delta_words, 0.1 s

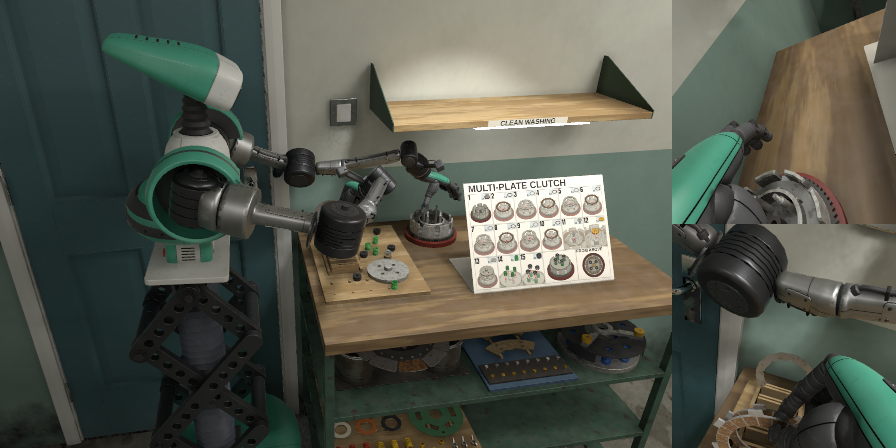R 11 640 1369, -43 89 13, -8 -18 98, 0, tips 15 42 124, 17 54 125, 6 44 67, -10 40 59, -21 40 53. L 326 677 1481, 11 99 -10, -80 3 -60, 96, tips 15 34 109, 21 -126 110, 4 -127 111, -13 -128 107, -30 -122 87. Base. Camera 801, 0 44 90, 100 0 0

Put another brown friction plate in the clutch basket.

R right 8 up 24 near 30 tipaway 2 cw 3 tipleft 1t501512496i502488496m500500498r500501498l500501499 L right 4 up 4 near 55 tipnear 10 cw 13 tipleft 1t500500500i500500500m500500500r500500500l500499499 B500500500
